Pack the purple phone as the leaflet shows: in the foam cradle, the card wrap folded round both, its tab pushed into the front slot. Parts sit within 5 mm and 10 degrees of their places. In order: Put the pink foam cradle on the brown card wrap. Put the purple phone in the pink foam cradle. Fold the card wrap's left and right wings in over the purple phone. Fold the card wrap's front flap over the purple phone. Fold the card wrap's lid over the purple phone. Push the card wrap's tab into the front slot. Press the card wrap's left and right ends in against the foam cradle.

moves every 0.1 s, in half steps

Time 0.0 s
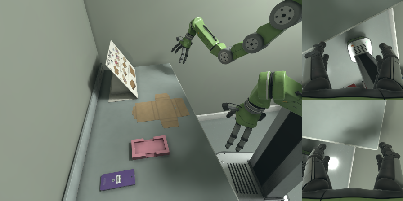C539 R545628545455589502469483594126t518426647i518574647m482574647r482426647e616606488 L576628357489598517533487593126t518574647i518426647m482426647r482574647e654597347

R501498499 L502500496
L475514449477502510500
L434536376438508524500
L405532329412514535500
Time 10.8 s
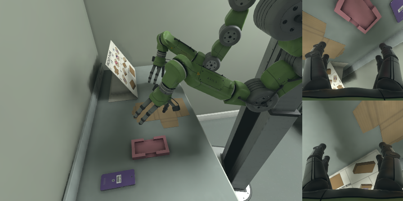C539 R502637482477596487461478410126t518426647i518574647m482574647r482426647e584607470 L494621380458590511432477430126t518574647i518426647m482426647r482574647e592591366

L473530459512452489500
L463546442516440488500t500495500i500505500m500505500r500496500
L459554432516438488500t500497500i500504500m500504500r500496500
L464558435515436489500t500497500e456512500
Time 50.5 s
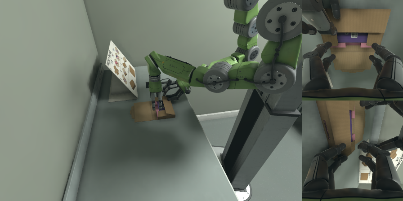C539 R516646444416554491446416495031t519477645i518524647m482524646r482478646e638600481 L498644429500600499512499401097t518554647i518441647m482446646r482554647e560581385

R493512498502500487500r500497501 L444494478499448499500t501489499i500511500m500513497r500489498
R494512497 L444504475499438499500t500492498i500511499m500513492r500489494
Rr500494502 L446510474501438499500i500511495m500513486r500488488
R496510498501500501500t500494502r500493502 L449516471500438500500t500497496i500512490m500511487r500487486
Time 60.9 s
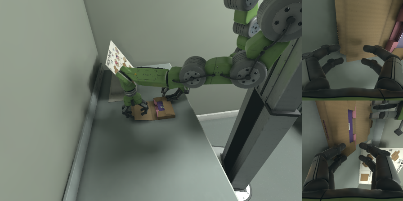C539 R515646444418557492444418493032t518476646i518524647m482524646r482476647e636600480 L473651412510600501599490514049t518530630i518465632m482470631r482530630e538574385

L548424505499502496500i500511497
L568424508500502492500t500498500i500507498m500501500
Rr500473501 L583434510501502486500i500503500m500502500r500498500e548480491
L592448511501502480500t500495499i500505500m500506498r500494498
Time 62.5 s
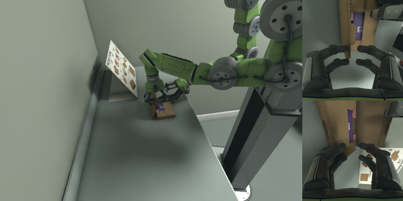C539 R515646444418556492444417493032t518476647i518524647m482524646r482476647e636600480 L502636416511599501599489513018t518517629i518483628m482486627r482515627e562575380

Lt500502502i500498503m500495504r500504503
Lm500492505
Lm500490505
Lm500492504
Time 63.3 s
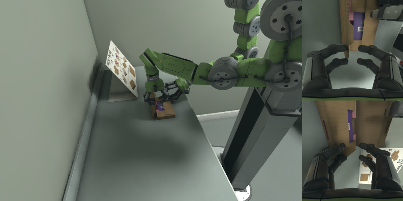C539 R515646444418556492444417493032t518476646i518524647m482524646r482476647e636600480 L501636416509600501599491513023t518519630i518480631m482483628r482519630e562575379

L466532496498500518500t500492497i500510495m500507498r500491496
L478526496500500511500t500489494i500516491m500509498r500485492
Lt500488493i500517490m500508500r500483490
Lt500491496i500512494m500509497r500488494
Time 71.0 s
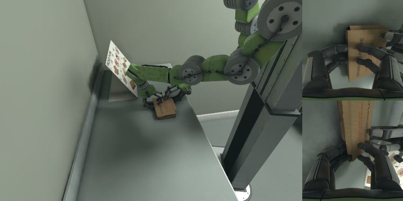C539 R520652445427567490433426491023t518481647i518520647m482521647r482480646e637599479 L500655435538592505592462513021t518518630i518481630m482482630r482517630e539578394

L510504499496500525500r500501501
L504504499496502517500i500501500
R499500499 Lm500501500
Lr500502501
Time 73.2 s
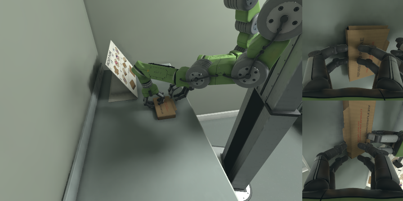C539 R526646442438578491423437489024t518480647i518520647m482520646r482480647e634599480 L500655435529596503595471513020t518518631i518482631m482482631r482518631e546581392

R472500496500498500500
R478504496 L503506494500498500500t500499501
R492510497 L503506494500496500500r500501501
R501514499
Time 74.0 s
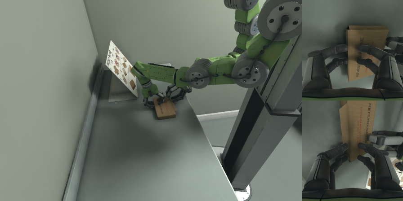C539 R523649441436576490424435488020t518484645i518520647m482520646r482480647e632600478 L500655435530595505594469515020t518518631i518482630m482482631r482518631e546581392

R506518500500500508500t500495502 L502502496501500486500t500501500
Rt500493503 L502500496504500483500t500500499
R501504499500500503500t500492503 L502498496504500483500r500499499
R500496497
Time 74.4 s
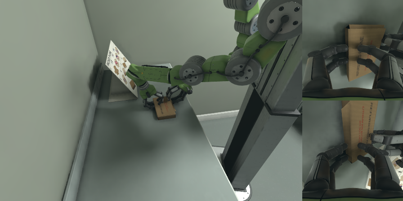C539 R523651441434574490427433489024t518480647i518520647m482520646r482480647e634600480 L500655435541591506590459514020t518518630i518482630m482482631r482519631e540578394

R499494499 L501496499500500494500
R497498497 L504498499
R494502497 L504498499500500500500i500501500
R494506497500500503500 L504500499500500503500
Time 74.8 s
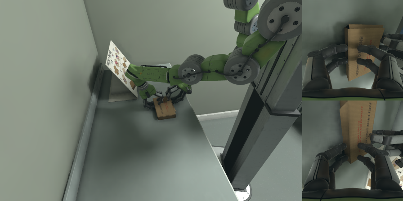C539 R522650441434574490427433489026t518478647i518520647m482520646r482480647e634600479 L500654435542591506589457514020t518517630i518481630m482481631r482518630e538577394

R496506498 L503500500500500506500
R497508497500500506500t500500501 L506502500500500508500t500501500
R497508497500500506500t500500501 L506502500500500508500m500502499
R494508497500500506500t500500501 L506504500498500510500i500502500m500502499
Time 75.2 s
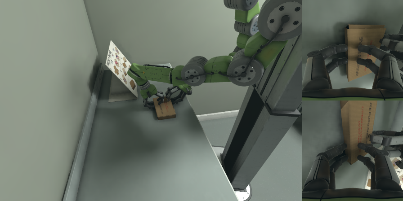C539 R522651441432572489428431489024t518480647i518520647m482520646r482480647e634600480 L500654435537593506592463514022t518518630i518481631m482481631r482518630e541578393

R490506498500502506500t500499500 L504506499498500510500
R490506498498502507500 L504506499498500507500i500503500
R489506497 Lm500503499
R493504498t501499501 L500504500500500494500m500504499
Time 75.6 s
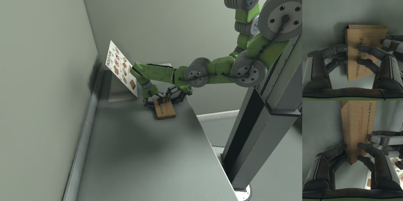C539 R522652441430571488430429489024t518480646i518520647m482520646r482480647e635600480 L500655435533594505593467515022t518518630i518481631m482480631r482518630e544580393

R499502499503502500500 L496502498502500490500
R506500500503502494500t500501500i500496499m500496499r500504499 L494502497502500487500i500504499
R513498502502500490500t500499501i500500499m500500501r500499500 L494500497502500490500m500503499
R511498500i500501500m500501500r500499500 Li500501500
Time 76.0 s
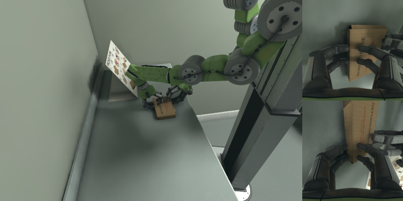C539 R523652441434574489427433489022t518481646i518519646m482519647r482481646e635599480 L499655435540591506590459514018t518518630i518484630m482484630r482518630e539577394

L501498499501500499500i500499500m500499500
Rm500501500 Li500498501m500498501
Lt500500501i500498500r500500501
R503498500
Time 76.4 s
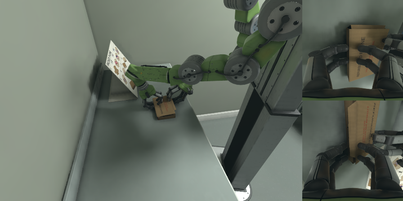C539 R524651441434574489427433488024t518480647i518520646m482520647r482480646e635599480 L499655435540591506590459514020t518518630i518482631m482482631r482518630e538577394

Lt500500501
R501500504500500503500 L500502497500500497500r500501501
R502500511500500508500 L497502497500500494500
R501500516498500513500 L497502497500500494500
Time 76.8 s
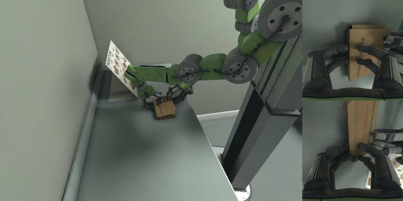C539 R524651443431572489429430489024t518480647i518520646m482520647r482480646e636599480 L498655435543590506589457514020t518518631i518482630m482482631r482518631e537576395

R495500513497500514500 L500502497500500494500
R490500507500500511500 L504502499
R487500501 L507502499500500500500
R487500498 L510502499500500506500
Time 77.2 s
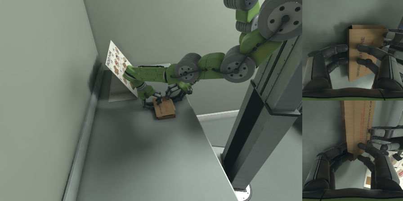C539 R521652444427567489434426489024t518480647i518520646m482520647r482480646e638598479 L499655435544590506588455514020t518518630i518482630m482482631r482518631e535575395

R492502497 L516502499498500510500
R494500497 L516500499498500513500
Rt500501500 L513502499498500513500
L507502499498500513500
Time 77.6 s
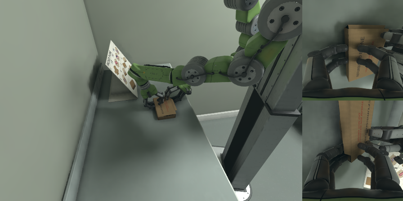C539 R520652444427567489434426489025t518479647i518520646m482520647r482479646e637599478 L500655435536593505592463514020t518517630i518481631m482481631r482518630e541578393

R497500497 L504504499496500517500
Rr500501500 L501504499498500515500i500501500
R497500497499500501500 Lt500502502
R504498499t500502499r500502501 L501506499
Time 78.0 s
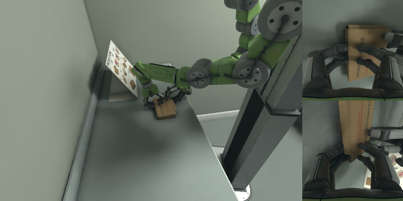C539 R520652444427567489434426489025t518479647i518520646m482520647r482479646e637599478 L500655435529596504595471515020t518517630i518482631m482481631r482518630e546581392

R511498500499500499500 L501506499499500501500r500501502
R523498501500500494500r500501500
R532498503502500490500
R534490501503500486500r500499500
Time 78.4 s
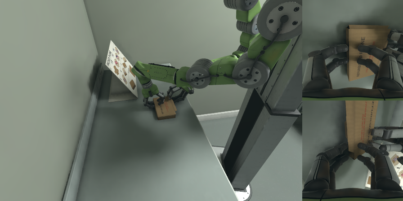C539 R525652445430571489430429489023t518481646i518520646m482520647r482481647e640597480 L500655435528596504595471515020t518518630i518482631m482482631r482519631e546581392

R523478492502500485500t500499500r500499500
R511470485502500485500
R495470480502500487500
R491476484
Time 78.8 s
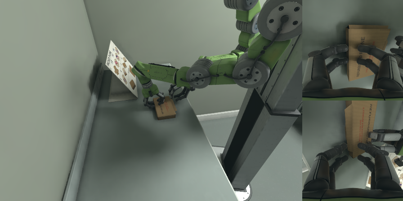C539 R527646442437577490424436488024t518480646i518520646m482520647r482480647e637598481 L500655435528596504595471515020t518518630i518482631m482482631r482518631e546581392

R495488491502500496500
Lt500501502
Lr500500501
hold
R493502498500502500500
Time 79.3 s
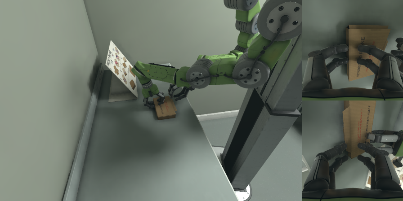C539 R526645442438578490423437488024t518480646i518520646m482520647r482480647e635598480 L500655435528596504595471515020t518518631i518482631m482482631r482518631e546581392

R482506495
R479510495
R486514497
R496516498499500501500 L504506499500500500500
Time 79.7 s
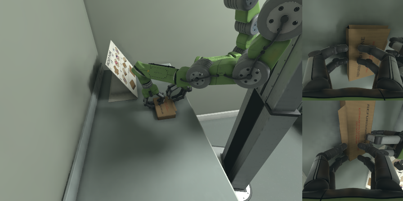C539 R523648441438578491423437488024t518480646i518520646m482520647r482480647e632600478 L500655435528596504595471515020t518518631i518482631m482482631r482518631e546581392

R501516499498500504500 L504506499500500497500
R506514500500500506500 L501504499500500494500r500500501
R506514500498500507500 L501502499500500492500t500502502
R503510500498500507500 L501500499502500490500
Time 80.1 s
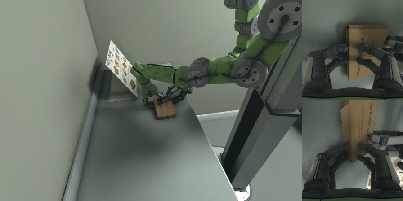C539 R523650441435576490425435489023t518481646i518520646m482520647r482481646e633600480 L500655435532595505593468515020t518518631i518482631m482482631r482518631e544579392

R501502499t500499501 L501500499502500490500
L501498499500500492500
Lr500500499
hold
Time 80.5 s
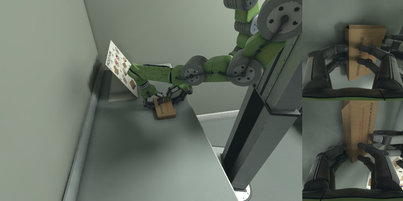C539 R523651441434575490426433489023t518480646i518520646m482520647r482480647e634599480 L500655435538592505591462515021t518519632i518482631m482482631r482518631e541578393

Lt500500499
hold
Lt500499499
Rt500499501 Lt500499499
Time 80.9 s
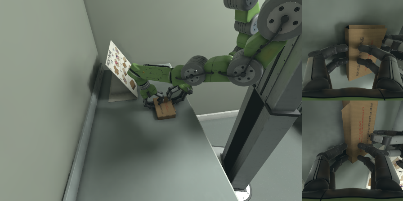C539 R523651441434574490426433489024t518480647i518520646m482520647r482480647e634599480 L500655435537593505591462515021t518519631i518482631m482482631r482518631e541578393

L504498499
hold
hold
hold
R499498499 Lm500501499
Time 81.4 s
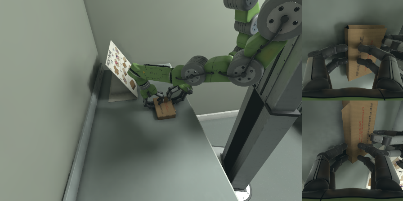C539 R523651441434575490426433489024t518480647i518520646m482520647r482480647e634599480 L500655435537593505591462515021t518518631i518481631m482481631r482518631e541578393

R496496498
Rt500499500 Lm500502499
hold
R500500497t500500499
Rt500501499 Li500502499
hold
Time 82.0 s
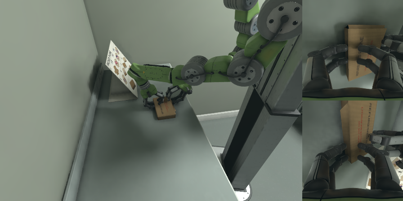C539 R523650441434575490426433489026t518478647i518520646m482520647r482480647e634599480 L500655435537593505591462515021t518518631i518481631m482481631r482518631e541578393

R501498499t500502499 Lm500503499
R501496499
R501496499
Rt500502500
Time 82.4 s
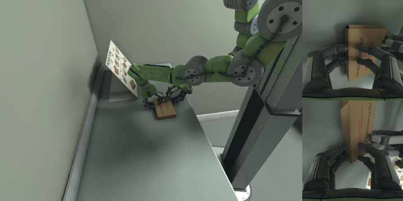C539 R523650441434575490426433489025t518479646i518520646m482520647r482480647e634599480 L500655435537593505591462515021t518518631i518482631m482482631r482518631e541578393

hold
Lm500503499
Rt500502500
R499498499
R496498498 Li500502500
R494500497t500502500
R494502497t500503500
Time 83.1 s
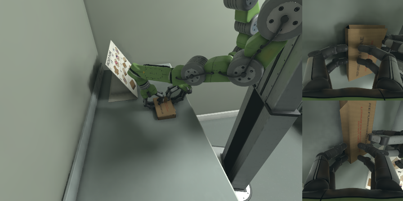C539 R522650441434575490426433489025t518479647i518520646m482520647r482480647e633600479 L500655435537593505591462515021t518518631i518482631m482481631r482518631e541578393

L506500500
Li500502499
hold
Rt500504499 Lm500504498
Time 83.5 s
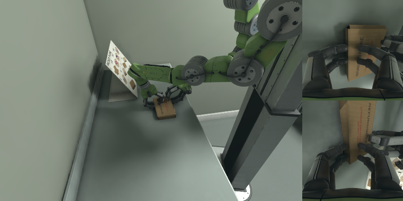C539 R522650441434575490426433489025t518479647i518520646m482520647r482480647e633600479 L500655435537593505591462515021t518518631i518482631m482481631r482518631e541578393

hold
R499502499500500503500t500504498
R497506497500500506500 Li500502499
R496508498500502506500 L504500499500500503500
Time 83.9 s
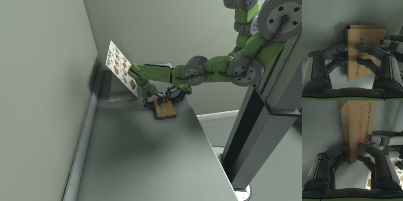C539 R522651441433574490427432489024t518480646i518520646m482520647r482480647e633600480 L500655435537593505591462515021t518518631i518482630m482482630r482518631e541578393

R496508498500502506500t500503499
R496506498500500506500 L507502499500500506500m500504499
R494506497498500507500t500502500 L507502499500500506500
R493504498t500501501 L507502499500500506500
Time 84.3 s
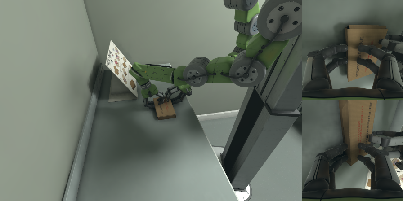C539 R521652441431571489429430489023t518481645i518520646m482520647r482480647e634600480 L500655435534594505593466514021t518518631i518481631m482481631r482518631e544579393

R493502498500502506500
L506502500i500504499
Rt500501501r500501500 L506504500500500500500m500506498
R493502498500500503500t500500501
